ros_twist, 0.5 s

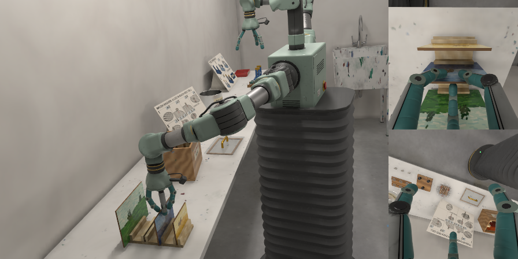R 371 -425 489, 0 0 -100, 0 100 0, 142, tips 0 -82 147, 71 41 147, -71 41 147. L 345 631 110, 0 0 -100, -66 75 0, 26, tips 0 20 146, 19 -11 146, -18 -11 146. Base. Camera -354 1520 786, 48 -81 -34, -87 -47 -13

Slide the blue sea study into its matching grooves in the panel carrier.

right_twist: {linear: {x: 0.000, y: 0.000, z: 0.000}, angular: {x: 0.00, y: 0.00, z: 0.00}}
right_gripper: {position: 0.142}
right_thumb: {thumb_x: 0.000, thumb_y: 0.000, thumb_z: 0.000}
right_index: {index_x: 0.000, index_y: 0.000, index_z: 0.000}
right_middle: {middle_x: 0.000, middle_y: 0.000, middle_z: 0.000}
left_twist: {linear: {x: 0.000, y: 0.000, z: 0.000}, angular: {x: 0.00, y: 0.00, z: 0.00}}
left_gripper: {position: 0.011}
left_thumb: {thumb_x: 0.000, thumb_y: -0.012, thumb_z: 0.000}
left_index: {index_x: -0.010, index_y: 0.005, index_z: 0.000}
left_middle: {middle_x: 0.011, middle_y: 0.008, middle_z: 0.000}
cmd_vel: {linear: {x: 0.000, y: 0.000}, angular: {z: 0.000}}
